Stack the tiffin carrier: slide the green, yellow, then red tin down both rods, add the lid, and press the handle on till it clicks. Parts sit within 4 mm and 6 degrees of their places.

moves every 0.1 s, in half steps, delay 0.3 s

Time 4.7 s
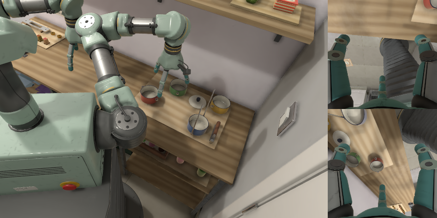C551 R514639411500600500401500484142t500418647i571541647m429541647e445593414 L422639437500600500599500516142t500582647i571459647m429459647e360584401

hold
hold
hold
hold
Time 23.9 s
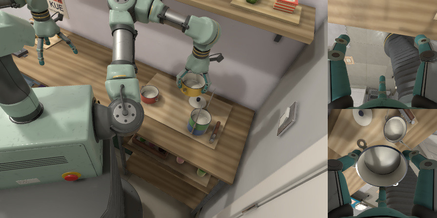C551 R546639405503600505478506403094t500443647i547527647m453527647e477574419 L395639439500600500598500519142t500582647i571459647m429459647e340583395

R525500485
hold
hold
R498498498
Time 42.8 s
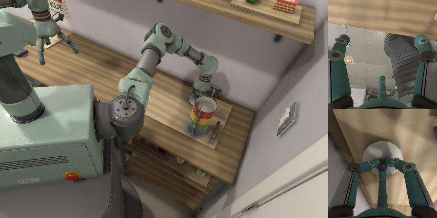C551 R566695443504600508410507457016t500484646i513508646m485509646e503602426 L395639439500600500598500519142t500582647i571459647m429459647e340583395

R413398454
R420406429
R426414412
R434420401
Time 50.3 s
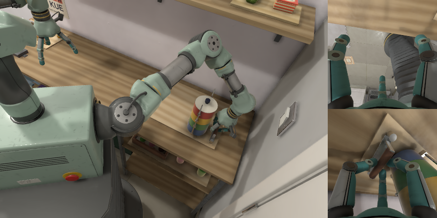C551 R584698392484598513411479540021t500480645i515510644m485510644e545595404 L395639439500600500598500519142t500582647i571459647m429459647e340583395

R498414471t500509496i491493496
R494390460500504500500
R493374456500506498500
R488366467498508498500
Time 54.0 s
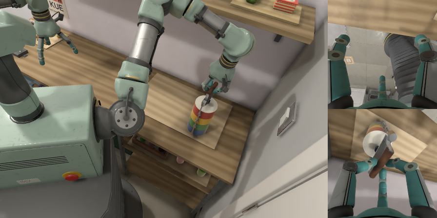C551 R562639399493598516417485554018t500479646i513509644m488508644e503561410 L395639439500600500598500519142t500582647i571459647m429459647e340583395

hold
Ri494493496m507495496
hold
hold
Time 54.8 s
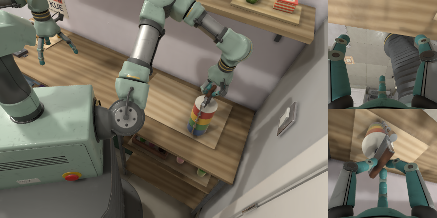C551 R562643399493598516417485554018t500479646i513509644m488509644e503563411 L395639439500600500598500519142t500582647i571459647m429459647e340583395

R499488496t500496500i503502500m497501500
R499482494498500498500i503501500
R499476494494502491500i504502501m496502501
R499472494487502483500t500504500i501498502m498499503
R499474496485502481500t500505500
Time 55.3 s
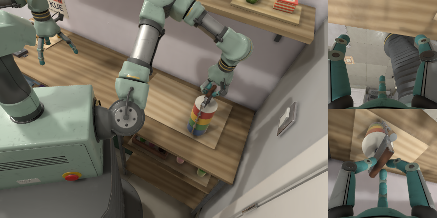C551 R562642399493598516417485554025t500476646i515511644m485510644e503562410 L395639439500600500598500519142t500582647i571459647m429459647e340583395

R498480498487500485500t500505500
R498488498t500505500i497498500m504498500
R501494496t500505500i496498500m505497500
Rt500505500i496498500
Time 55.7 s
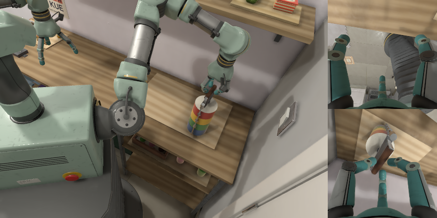C551 R562638399501600510417496556025t500478646i517510646m482510647e496564413 L395639439500600500598500518142t500582647i571459647m429459647e340583395

Rt500505500i496498500m504497500
R498496498t500505500i496497500m505497500
Rt500505500i496497500m505497500
Rt500505500i496497500m505497500
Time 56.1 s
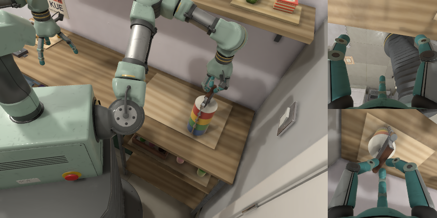C551 R562637399503600507417499556016t500483647i514508646m486508647e495565414 L395639439500600500598500519142t500582647i571459647m429459647e340583395

Rt500505500i496498500m505497500
Rt500505500i496498500m505497500
R499502496t500505500i496498500
R499506496500502498500t500501499i499499499m503499498
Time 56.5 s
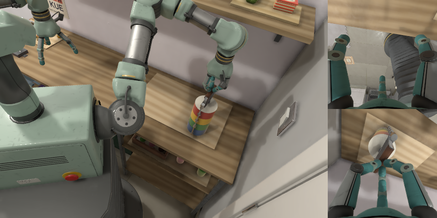C551 R562637399503600507417499556004t500490647i509505647m492505647e495565414 L395639439500600500598500518142t500582647i571459647m429459647e340583395

R498510498t500505498i494497497m507496496
R498512498i494496497m508495496
R498514498
R498518498
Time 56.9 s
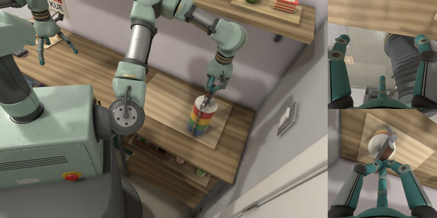C551 R563638399504600507417499556000t500492647i507504647m493504648e495566415 L395639439500600500598500519142t500582647i571459647m429459647e340583395

R500522498
R500528498t500506497i495498498
R503532496
R503536496t500505497i495499498m507498497
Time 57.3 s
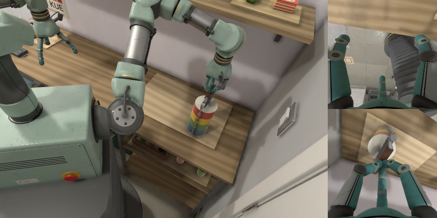C551 R562638399505600508417500556000t500492648i506502646m493502648e495567415 L395639439500600500598500519142t500582647i571459647m429459647e340583395

R503540496497500504500t500510495i491497496m512496494e506520509
R506502499500500500500t500517491i483492490m520491488e497504504
R506502499499500504500t500512494i488495494m515494492
Rt500508496i493498497m511497495
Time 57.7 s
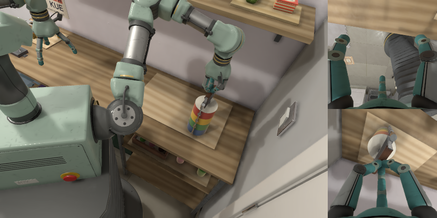C551 R562639399506599508417500556000t500491648i506501645m493501647e495567415 L394639439500600500598500519142t500582647i571459647m429459647e340583395

Rt500508496i492496496m511495494
R499504496t500509495i491495495
Rt500510495i490495494m513494493
Rt500511495i489494494m514493492
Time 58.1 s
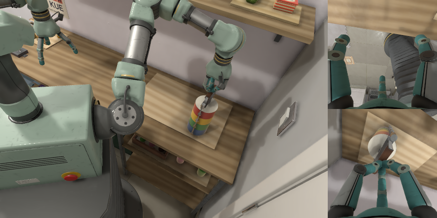C551 R563638399505600508417500556000t500493647i506503646m494502647e495566415 L395639439500600500598500518142t500582647i571459647m429459647e341583395

hold
R501498496498500502500t500504498i496498498m506497497
R501488496m506498497
R506472489t500495501i504502502m498502501
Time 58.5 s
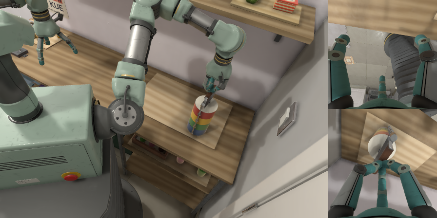C551 R562638399505600508417499556000t500493647i506503646m494503647e495566415 L395639439500600500598500519142t500582647i571459647m429459647e340583395

R517452477t500464507i530517508m471518507
R533446458t500436503i551529505m448531504
R549454436t500436498i555532500m444533500
R562466423t500458493i543525492m456525492
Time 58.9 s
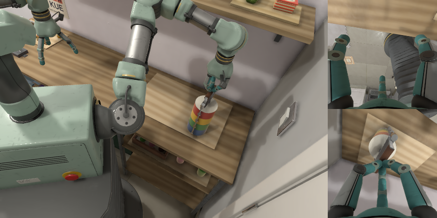C551 R564635398504600507417499556011t500485650i512506649m490506650e496564413 L395639440500600500598500519142t500582647i571459647m429459647e340583395

R569474418t500479493i524514492
R567478421m489506495
R562480425i504503498m496502498
R549482438t500499500i501501500
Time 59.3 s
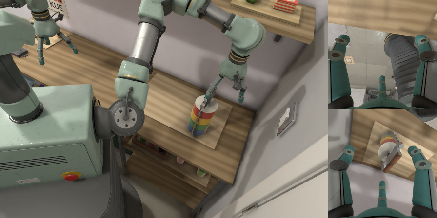C551 R573629386504600507417499556140t500421648i567538648m433539649e507558406 L395639439500600500598500519142t500582647i571459647m429459647e340583395

R534484454
R518490473t500502501
R507494487
Rt500501500
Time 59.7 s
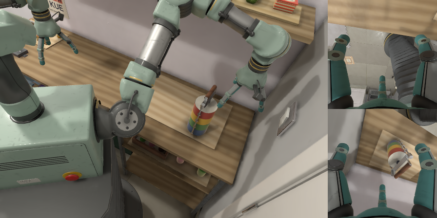C551 R582626376503600507417499556142t500416646i571541646m429541647e516555400 L395639439500600500598500518142t500582647i571459647m429459647e340583395

hold
hold
hold
hold
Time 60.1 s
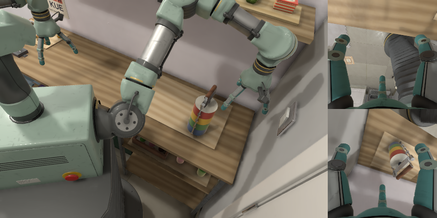C551 R584626374504600507417499556142t500418647i571541647m429541647e519554398 L395639439500600500598500519142t500582647i571459647m429459647e340583395

hold
hold
hold
hold
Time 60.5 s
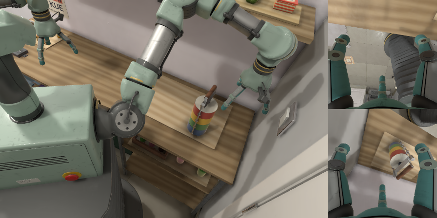C551 R584626374504600507417499556142t500418647i571541647m429541647e519554398 L395639439500600500598500519142t500582647i571459647m429459647e340583395

hold
hold
hold
hold
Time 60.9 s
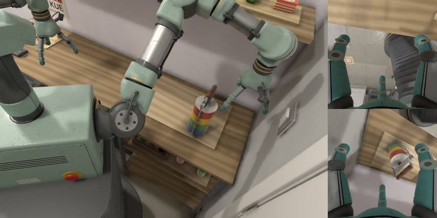C551 R584626374504600507417499556142t500418647i571541647m429541647e519554398 L395639439500600500598500518142t500582647i571459647m429459647e340583395

done
